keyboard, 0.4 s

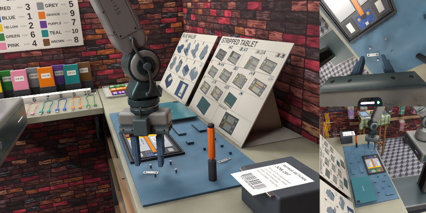R -48 319 666, 0 100 0, 98 0 -22, 44. Base. Camera 359, -2 28 96, 100 8 0

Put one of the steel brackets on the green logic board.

> d1 f13 q1
